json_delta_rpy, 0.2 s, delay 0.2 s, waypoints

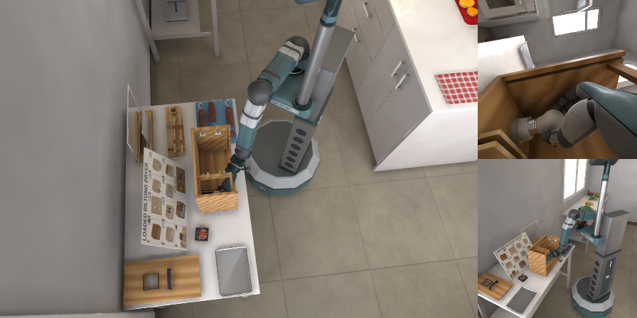R 110 662 867, 39 62 -68, -41 78 47, 37, tips 15 19 124, 22 71 126, 5 71 125. Base. Camera -190 1060 2426, 18 -36 -92, -89 -46 1

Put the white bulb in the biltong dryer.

{"arm": {"position": {"x": 1.5, "y": 0.7, "z": 1.0}, "rotation": {"roll": -7.8, "pitch": 20.4, "yaw": -9.9}, "grip": 0.23, "thumb": {"thumb_x": 1.5, "thumb_y": 13.9, "thumb_z": -3.0}, "index": {"index_x": -0.4, "index_y": -8.6, "index_z": -2.2}, "middle": {"middle_x": -0.4, "middle_y": -3.9, "middle_z": -1.5}}, "base": {"forward": 0.1, "left": 0.0, "turn_left": 0.0}}
